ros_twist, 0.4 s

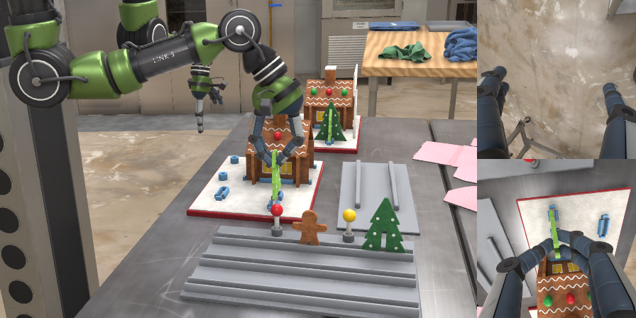R 481 -114 986, -5 -1 -100, -100 0 5, 1, tips 0 -10 145, 12 8 147, -12 8 146. L 134 597 859, 6 38 -92, -14 -91 -39, 126, tips 0 75 145, 12 -74 147, -12 -74 147. Base. Camera 653 -1046 1334, -24 91 -35, 97 24 -3

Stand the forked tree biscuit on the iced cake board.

right_twist: {linear: {x: 0.001, y: 0.000, z: -0.029}, angular: {x: 0.00, y: 0.10, z: -0.02}}
right_gripper: {position: 0.000}
right_thumb: {thumb_x: 0.000, thumb_y: 0.000, thumb_z: 0.000}
right_index: {index_x: 0.000, index_y: 0.000, index_z: 0.000}
right_middle: {middle_x: 0.000, middle_y: 0.000, middle_z: 0.000}
left_twist: {linear: {x: 0.000, y: 0.000, z: 0.000}, angular: {x: 0.00, y: 0.00, z: 0.00}}
left_gripper: {position: 0.126}
left_thumb: {thumb_x: 0.000, thumb_y: 0.000, thumb_z: 0.000}
left_index: {index_x: 0.000, index_y: 0.000, index_z: 0.000}
left_middle: {middle_x: 0.000, middle_y: 0.000, middle_z: 0.000}
cmd_vel: {linear: {x: 0.000, y: 0.000}, angular: {z: 0.000}}
